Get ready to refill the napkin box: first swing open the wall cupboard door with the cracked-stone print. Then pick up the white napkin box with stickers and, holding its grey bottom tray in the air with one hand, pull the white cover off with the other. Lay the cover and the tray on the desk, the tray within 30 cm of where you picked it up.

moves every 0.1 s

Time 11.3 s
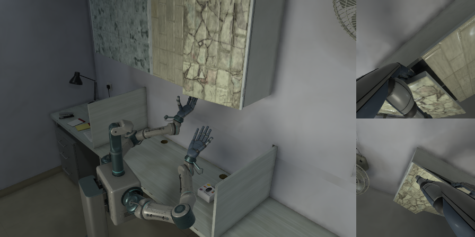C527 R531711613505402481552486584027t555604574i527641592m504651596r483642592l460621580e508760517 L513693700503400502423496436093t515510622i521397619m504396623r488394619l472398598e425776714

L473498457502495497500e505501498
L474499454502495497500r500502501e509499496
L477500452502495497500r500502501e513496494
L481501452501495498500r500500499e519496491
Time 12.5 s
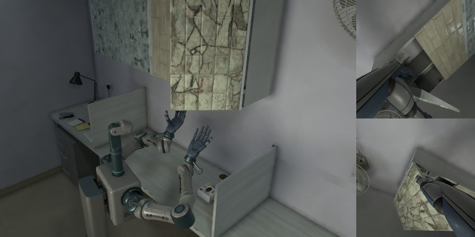C527 R531711613505402481552486584027t555604574i527641592m504651596r483642592l460621580e508760517 L496693656497400497435504424093t515510622i521396619m504395623r488395619l472398598e443772703

hold
hold
L499508502t500491500i500508502m500508500r500509500l500506503
L497517505501500500500t500488500i500511503m500512500r500513500l500508504
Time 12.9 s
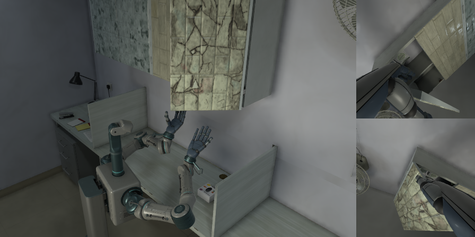C527 R531711612505402481552486584027t555604574i527641592m504651596r483642592l460621580e508760517 L495696656497400497435504424091t515505622i521400620m504399623r488399620l472401600e443772704

L498525509502499502500t500489500m500511500r500512500l500508504
R500499502 L499530512502498505500t500489500i500506502m500511500r500511500l500506503e484517513
R499497508500498500500 L502531517504497508500t500488500i500513502m500511500r500512500l501506503e477518516
R498494516500497500500 L505530520506495512500t500490500m500511500r500510500l501509503
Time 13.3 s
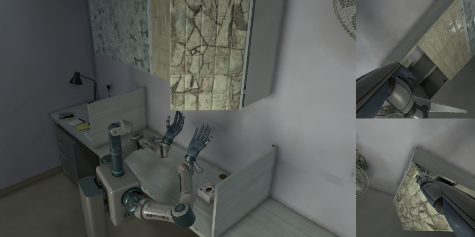C527 R531710614505402481551486585027t555604574i527641592m504651596r483642592l460621580e508760518 L496708662507401492438502422063t515491622i521413623m504414623r488415620l472410604e436779710

R498489528500494500500 L507528523507494514500t500493500i500507501m500505500r500504500l500504501
R497485538500492500500 L508526524507494515500i500502500m500504500r500502500l500504501
R498481546500491500500 L509524524508494515500t500502500l500502501
R499479547500491500500 L510524523508494515500t500501500l500499500
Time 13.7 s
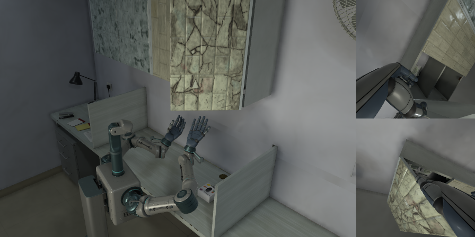C527 R530703631507402481541485590027t555604574i527641592m504651596r483642592l460621580e511751531 L501720672530406482445498416054t515488622i521418623m504419623r488418620l472415606e420781716

R500475542500492501500 L510524524508494516500t500499500i500501500l500500501
R501473532499494501500 L510524523508494516500i500499500m500501500l500502501
R500472517 L509523521508494516500t501485497i500506500m500504499
R500474501 L509522517508494516500t500496499i500499500m500501499
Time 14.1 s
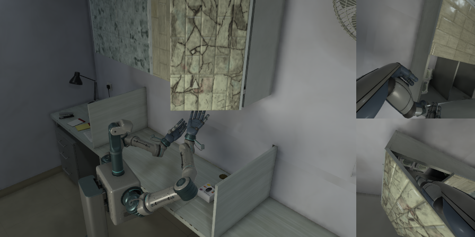C527 R530691643508402482534486593027t555604574i527641592m504651596r483642592l460621580e511744544 L506731681552418476454496412045t516480621i521420623m504421623r488418620l472417606e406782719

R499481487500501500500 L510522513509495516500t501486497i500505500m500504499
R498488478500503500500 L510522510510496516500t499504501i500496500m500499500
R497495473500504500500i500498502 L510523508510497516500t500495499i500503500m500501500
R496496467500505500500i501497503 L509522505510497516500t499510502i500499500m500496501
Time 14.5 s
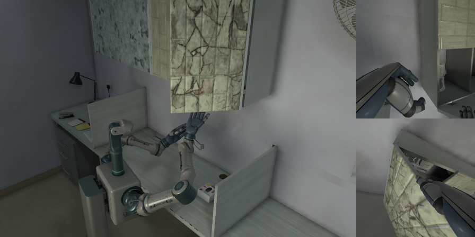C527 R530688635508402482538487591028t555604574i526642589m504651596r483642592l460621580e509743537 L511742686571437469459499409041t516477621i521420624m504422622r488418620l472417606e397781720

R497497465501505500500i501497504 L509521503509497515500
R499498465501506499500i501497504 L509521503510497515500
R502499468500507499500i501498503 L510522504510497516500t500504500m500499500e492501499
R504500470500507500500i501497503 L510523505510497516500
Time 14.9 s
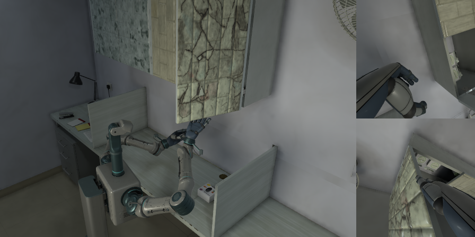C527 R529687620506402482546486588026t555604574i527640592m504651596r483642592l460621580e507748526 L515752687585460465463504407051t515485622i521420623m504419623r488418620l472417606e392781719

R507500471501508500500i500499501 L511522505509497516500
R509500473501508500500 L511521504510497516500
R511500475500508500500 L511522503510498516500
R510502477500507500500i501500500 L511522502510499515500
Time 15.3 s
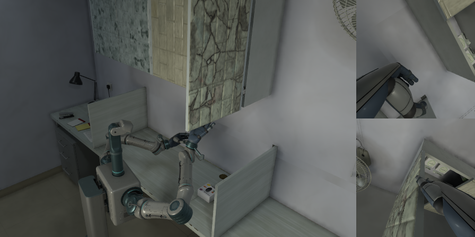C527 R533687609504402481556486582026t555604574i526640592m504651596r483642592l460621580e504753517 L520762689592486464465509407052t515486622i521420623m504419623r488418620l472417606e391780719

R507508484500506500500 L511521501511500515500
R504516493500504500500 L512521500511500515500
R500527502498502501500 L512522500511500516500
R499538508496501502500 L512522501511500516500
